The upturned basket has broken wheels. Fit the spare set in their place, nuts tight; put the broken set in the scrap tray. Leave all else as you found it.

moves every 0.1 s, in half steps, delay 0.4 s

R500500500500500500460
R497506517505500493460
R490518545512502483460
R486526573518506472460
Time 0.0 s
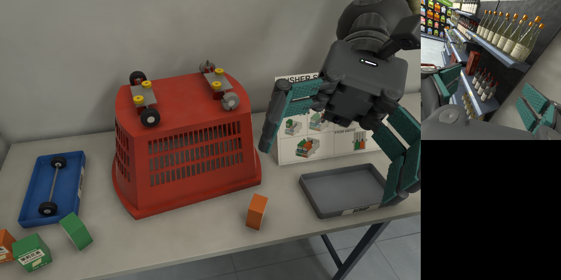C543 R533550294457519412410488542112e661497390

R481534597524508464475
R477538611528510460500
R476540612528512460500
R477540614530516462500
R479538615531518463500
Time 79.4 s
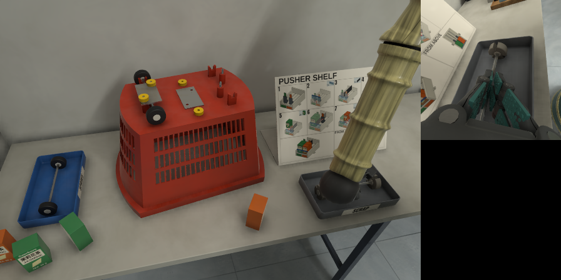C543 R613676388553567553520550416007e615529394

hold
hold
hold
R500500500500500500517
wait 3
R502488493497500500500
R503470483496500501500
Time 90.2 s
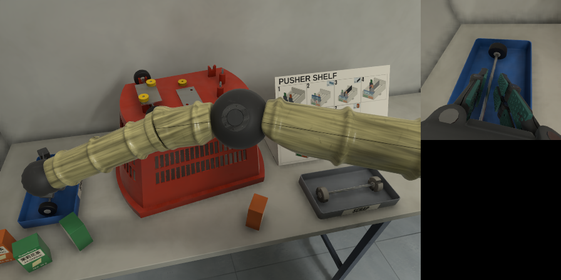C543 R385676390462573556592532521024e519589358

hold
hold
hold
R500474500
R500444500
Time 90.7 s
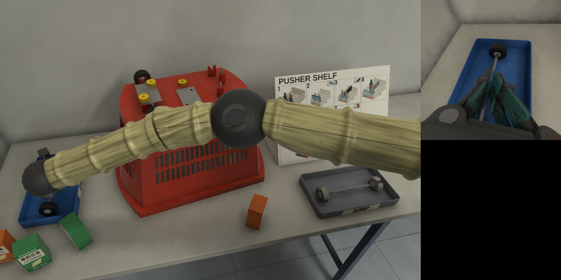C543 R385676390462573556592533521007e519589358

R500408500
R501390499e512424519
R501380501e515422519
R506380503e515420516
R508380503e519420515
R514380503e523420516
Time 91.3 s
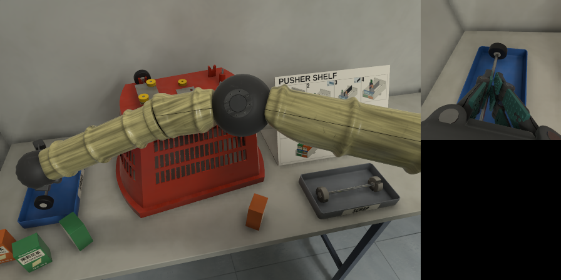C543 R385665390461573556592533521007e519579360

R524382505e530416521
R534384510e539412527
R545388513e550408533
R556394516500500503500e558406542
R569406518498500504500
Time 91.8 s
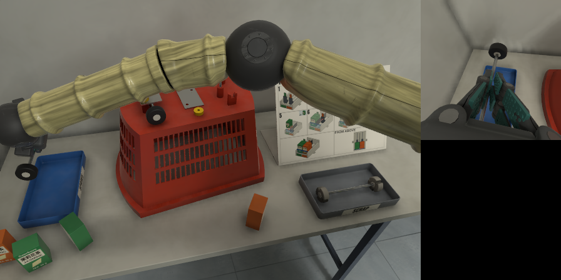C543 R387632391461573556592533521007e525557365

R581416520497498506500
R594428525498496507500e594410560
R601440527497496508500e602420563
R606456530497498508500e607430562
R611466531497498508500e610440559
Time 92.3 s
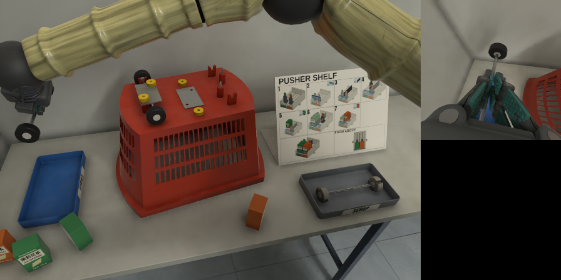C543 R401603394459572556591535521007e539531375

R612476530497496508500e612452560
R614484528495496507500e614462558
R616492531495498507500e617472558
R616494531495498510500e619482558
R616498531495496510500e622490556
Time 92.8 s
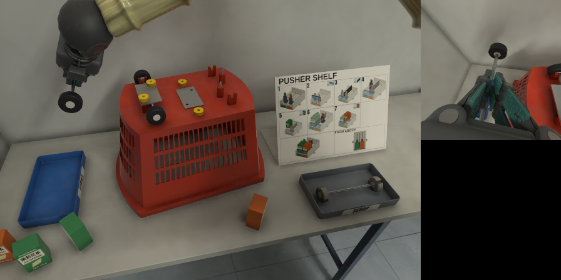C543 R429588401451569553587543524007e568509391

R616500531497496508500e625500556
R616500531497498508500e627512554
R615500530495498510500e631522553
R616502531497496508500e637534551
R616502531497496508500e641544549
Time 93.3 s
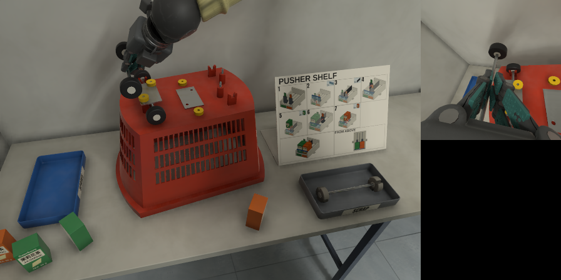C543 R460585409443566548581552525007e601502407

R616504531497496508500e645558545
R615510530497498508500e644570541
R605524528497500506500e627580535
R588538525
R556544516500500500500
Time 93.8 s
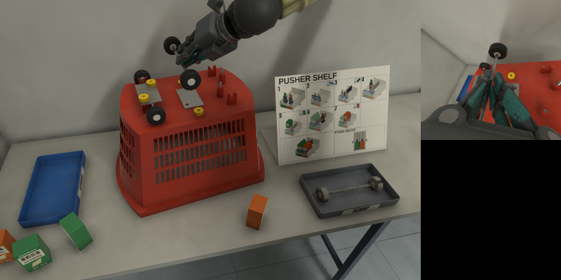C543 R492585418435562544575560527007e638509422

R525540507
R506524500
hold
hold
R501500499
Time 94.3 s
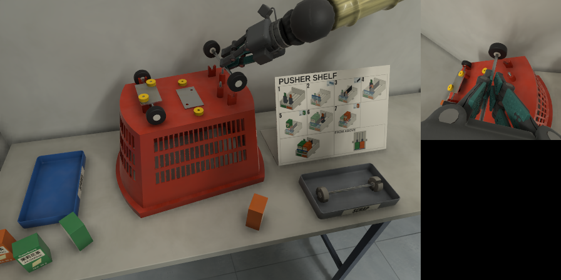C543 R517592424431559542572565527007e669529431

hold
hold
hold
hold
hold
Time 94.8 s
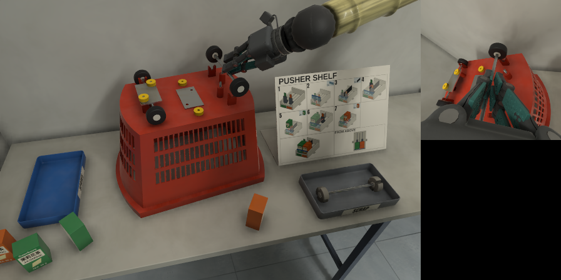C543 R518596424431560542572564526007e669530432

R492504515
R486512529
R489522524
R494526511
R499528501
R500526497
R500524497
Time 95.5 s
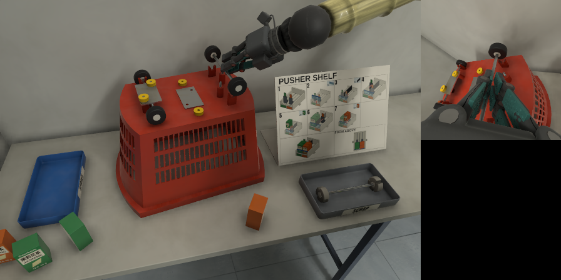C543 R517597428432560542572564526007e668531432

R501520499
R501518499
R499514499
hold
R500500500500500500500
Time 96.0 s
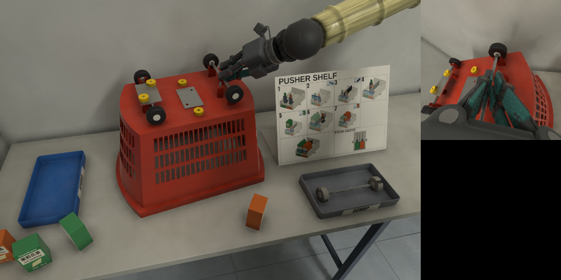C543 R516605429431559542572564526007e666534434

hold
hold
R500502497500500500510
hold
hold
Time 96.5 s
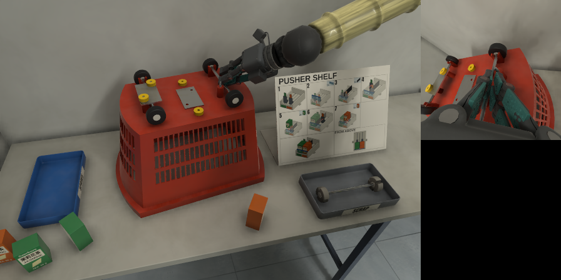C543 R516608429431559542572564527007e665535435

hold
R501496501e504504502
R508484509e518506499
R516470518499500496500e533500494
R519452518495496486500
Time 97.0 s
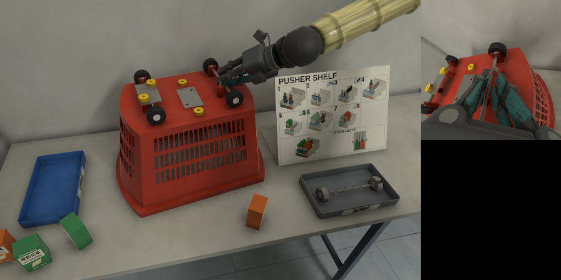C543 R516608429431559542571565527017e665535435

R515436513488494475500e515454475
R500440503484492465540e486460485
R475460485482490457540e438462495
R457478474481488453540e403450492
R438496462478486452532e369438482
